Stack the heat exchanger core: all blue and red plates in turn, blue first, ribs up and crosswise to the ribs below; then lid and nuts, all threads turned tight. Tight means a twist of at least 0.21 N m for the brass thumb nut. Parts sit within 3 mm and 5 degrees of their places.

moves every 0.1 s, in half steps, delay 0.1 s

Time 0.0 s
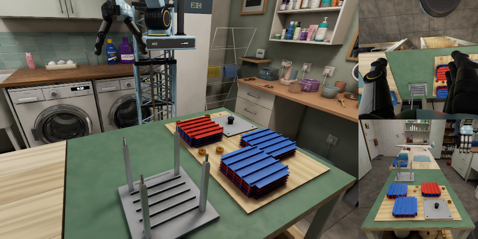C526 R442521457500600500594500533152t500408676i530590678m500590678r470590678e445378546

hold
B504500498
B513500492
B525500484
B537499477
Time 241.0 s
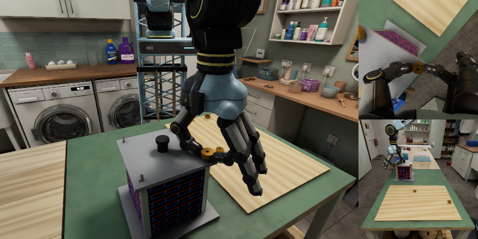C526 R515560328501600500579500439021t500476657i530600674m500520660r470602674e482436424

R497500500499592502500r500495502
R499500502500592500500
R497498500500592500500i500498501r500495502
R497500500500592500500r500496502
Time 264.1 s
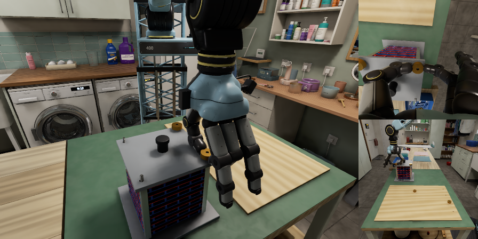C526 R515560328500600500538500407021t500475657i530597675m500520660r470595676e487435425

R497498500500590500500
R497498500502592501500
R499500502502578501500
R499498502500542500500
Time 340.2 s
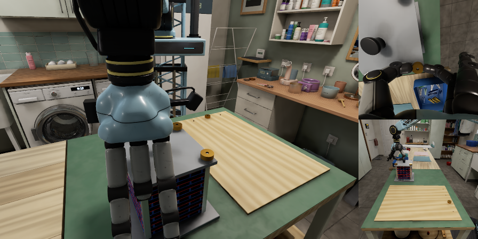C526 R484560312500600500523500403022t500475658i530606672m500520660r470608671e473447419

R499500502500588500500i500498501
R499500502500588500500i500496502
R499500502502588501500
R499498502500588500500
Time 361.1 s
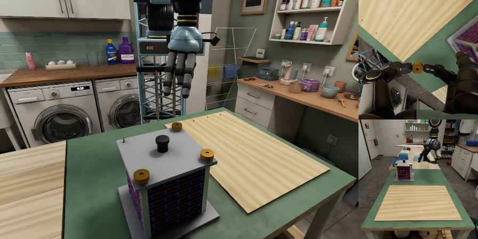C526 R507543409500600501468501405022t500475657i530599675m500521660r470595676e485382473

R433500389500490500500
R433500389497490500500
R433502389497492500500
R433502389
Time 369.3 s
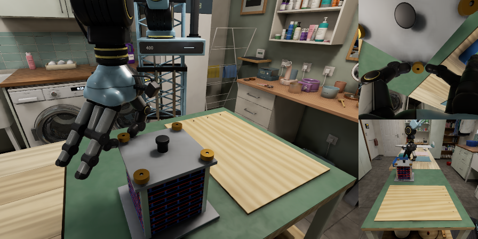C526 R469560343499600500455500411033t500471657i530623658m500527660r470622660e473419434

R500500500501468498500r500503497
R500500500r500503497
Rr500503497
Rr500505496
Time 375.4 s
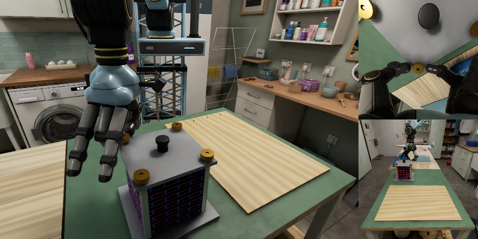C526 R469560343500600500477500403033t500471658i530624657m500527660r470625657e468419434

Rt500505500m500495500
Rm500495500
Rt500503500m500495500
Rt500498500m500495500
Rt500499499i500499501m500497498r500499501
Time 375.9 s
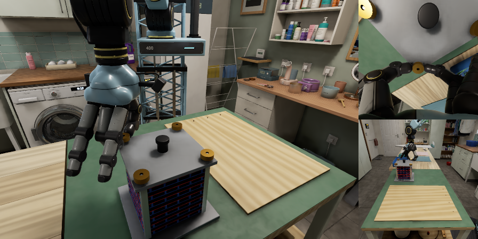C526 R469560343500600500477500403024t500475658i530624657m500522661r470625657e468419434

Rt500502498i500494505m500494496r500494505
Rt500505497i500493506m500491495r500493506
R499500502500520500500t500505498i500492506m500492496r500492506
R499498502500550500500t500506498i500492506m500491496r500492506
R500498503500574500500i500492506r500492506
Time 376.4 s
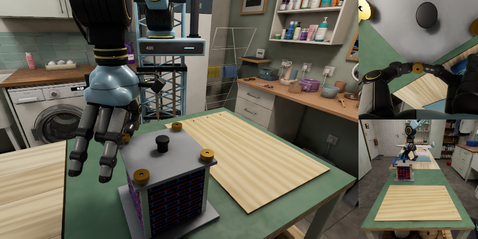C526 R469560343500600500471500404022t500475657i530618663m500520659r470618662e468419434

R500498503500588500500i500492505r500492505
R499498502502594501500i500492505m500490496r500492505e538500499
R499500502500596503500i500492505r500492505
R499500502499596502500i500492505r500492505
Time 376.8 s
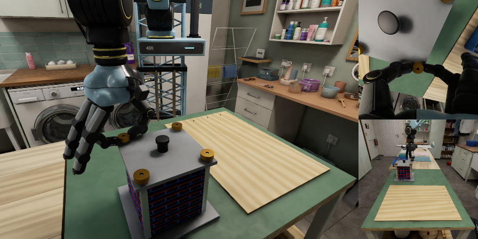C526 R469560343500600501420501439022t500476657i530608669m500521660r470608669e476419434

R500498503499596502500i500492505r500492505
R499500502500596500500
R499500502500596500500
R500498503500596503500
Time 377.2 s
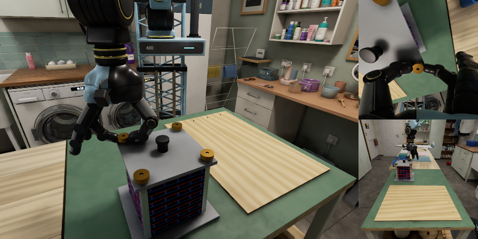C526 R468560344500600500400500508021t500476657i530599675m500520660r470599675e486420433

R502500501500596503500
R502500501499596502500
R502500501500596500500
R500500500500594500500
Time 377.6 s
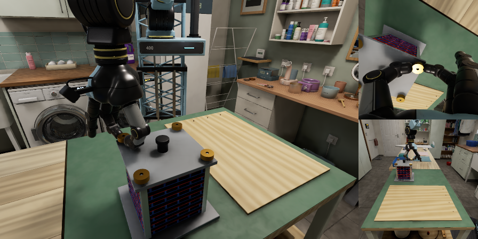C526 R469560344500600500432500573021t500475657i530598676m500520660r470598676e496423433

R500500500500592503500
R502500501500592503500
R500500500499592502500
R500498500500576500500
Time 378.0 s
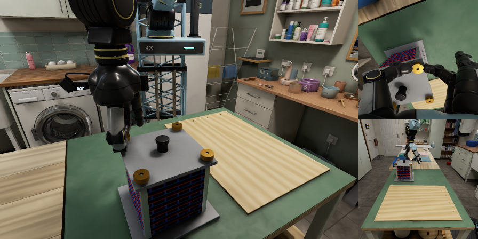C526 R469560344500600500496500600021t500475657i530598676m500520660r470598676e505427433

R500498500500540500500
R500500500500512500500
hold
hold
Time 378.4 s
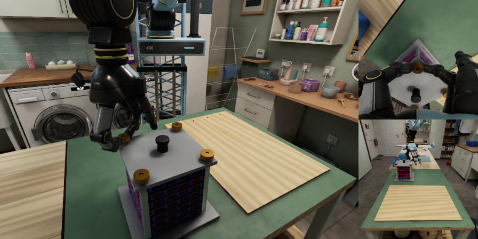C526 R469560344500600500532500595021t500475657i530598676m500520660r470598676e509429433

R500498500500494500500t500503499m500494498
R500498500500486500500t500501500m500499500
R500500500500472500500t500499500m500501500
R500500500500454500500
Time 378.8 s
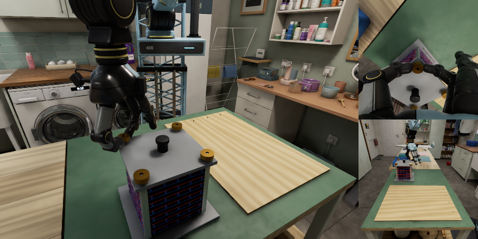C526 R469560344500600500527500596022t500475657i530598676m500521660r470598676e508428433

R499500502500432500500t500499499m500500499
R499500502500414500500t500499499m500501499
R497500500500408500500t500496500m500504500
R500500500500406500500t500495500m500504500
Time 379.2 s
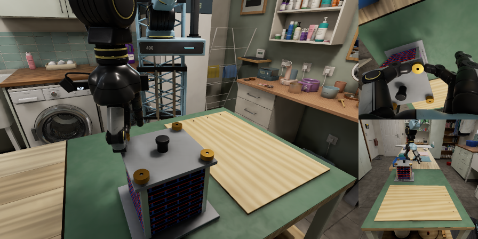C526 R469560344500600500479500598026t500473657i530598676m500522660r470598676e503425433

R500500500501406498500t500497500i500505497m500504500r500505497
R500498500501408498500t500500501i500514491r500514491
R498498499500408497500i500520487r500516490
R500500500500406497500r500516489
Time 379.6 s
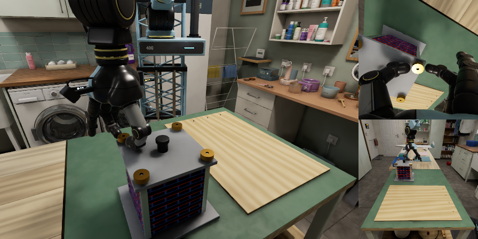C526 R469560344499600501420499560034t500470657i530603673m500527660r470603673e494422433

R500500500498404499500i500513490r500514490
R500500500498402499500r500510492e450488503
R500498500500402500500i500506495
R500498500501404498500
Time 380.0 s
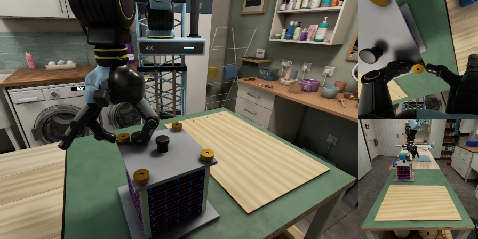C526 R469560344500600500400500491033t500471658i530621660m500527660r470622660e484420433

R500500500501404498500
R500500500501404498500r500501499
R500500500501404498500
R500500500500404497500
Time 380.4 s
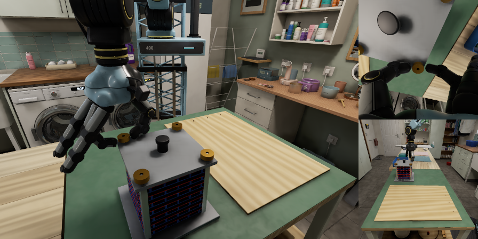C526 R469560343500600500432500426033t500471658i530625657m500527660r470624658e475419434

R500500500498428499500
R500500500500468500500
R502500501
hold
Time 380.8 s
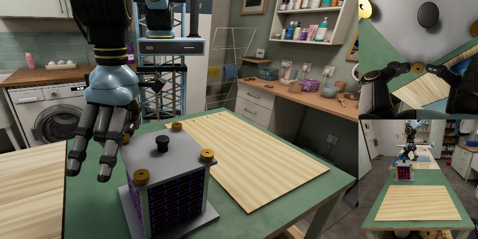C526 R469560343500600500478500403033t500471658i530625657m500527660r470624657e468419434

hold
Rt500504500m500496500
Rt500505500m500495500
Rm500495500
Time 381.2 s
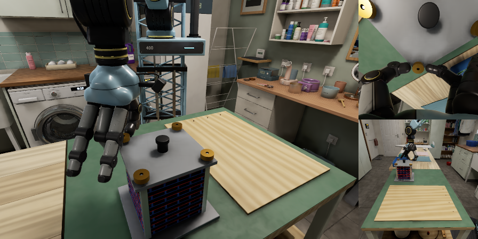C526 R469560343500600500477500403032t500471658i530625657m500526660r470624657e468419434

Rt500503500m500495500
Rt500498500m500499500
Rt500500499i500499501m500497499r500499501
Rt500503498i500496504m500494497r500493505
Rt500505497i500491507m500491495r500493506
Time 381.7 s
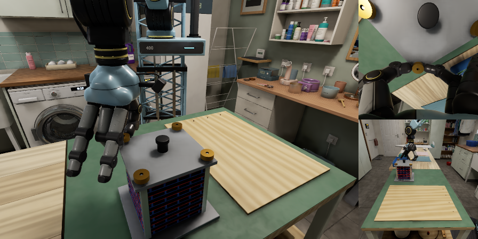C526 R469560343500600500477500403024t500474658i530624657m500522660r470624658e468419434

R500500500500520500500i500491507r500492506
R500498500500550500500t500505498i500492506m500490496r500492506
R499498502500574500500i500492506m500491497r500492506
R500498503499588502500i500492505r500492505
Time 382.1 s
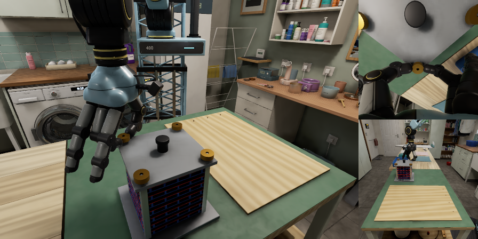C526 R469560343500600501454501411022t500475657i530614666m500521659r470614666e470419434

R500498503499594502500i500492505r500492505e538500499
R499500502500596500500i500492505r500492505
R499500502500596500500i500492505r500492505
R500500503500596503500i500493504m500491496r500492504
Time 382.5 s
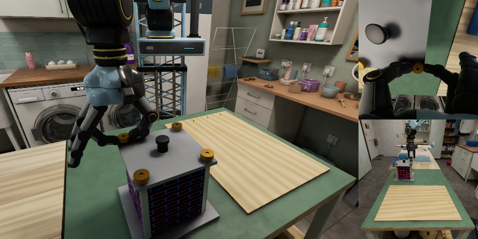C526 R468560343500600500411500455022t500475657i530605671m500520660r470605671e478419433

R500500503500596503500
R502500501500596500500r500496502
R500500503500596500500r500497501
R500500503499596502500
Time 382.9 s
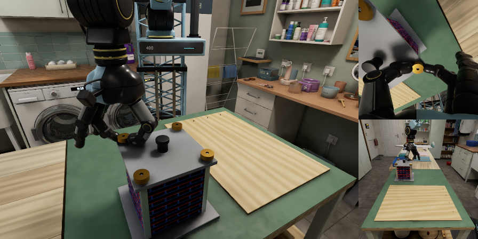C526 R468560344501600500406500535022t500475657i530599675m500520660r470597675e488421433

R502500501500596503500
R502500501500596503500
R500500500499594502500
R502498501500592500500
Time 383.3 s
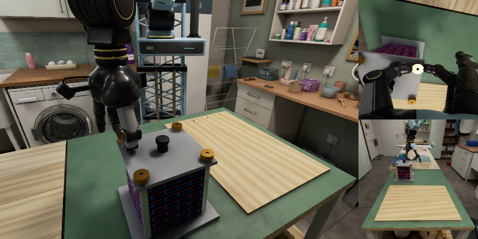C526 R469560344500600500454500589022t500475657i530599675m500520660r470595676e498424433

R500500500500592500500
R500500500500592503500
R502498501500576503500
R500500500500540500500
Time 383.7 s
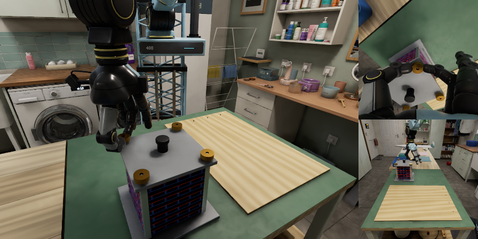C526 R469560344500600500514500599022t500475657i530599675m500520660r470595676e507428433

hold
R500500500500500500500
R500500500
hold
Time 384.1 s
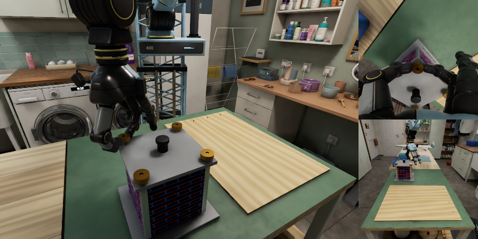C526 R469560344500600500531500595022t500475657i530599675m500520660r470595676e509429432

R500498500500498500500t500503499m500495498
R500498500500494500500t500501500m500499500
R500500500500484500500t500499500m500501500
R500500500500468500500
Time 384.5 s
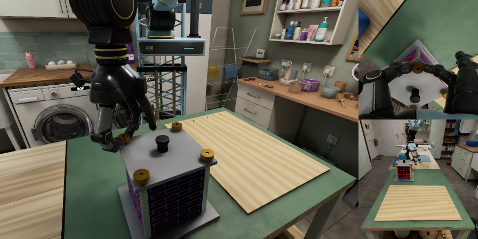C526 R469560344500600500528500596023t500475658i530599675m500521660r470595676e509429432

R500500500500448500500t500499500
R499500502500426500500t500499500m500501500
R499500502500412500500t500495500m500504499
R497500500500406500500m500504499
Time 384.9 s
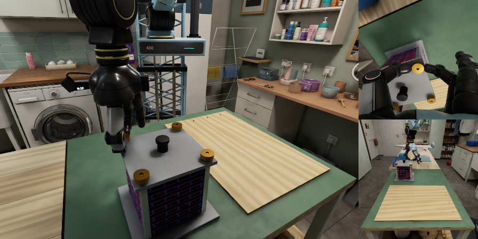C526 R469560344499600500483499599026t500473658i530599675m500523660r470595676e504426433

R498500499500406497500i500502499r500502499
R500500500500406497500t500499500i500513492m500502500r500514492
R500498500500406500500t500501500i500515490r500520489
R500498500500406500500i500515490r500517490
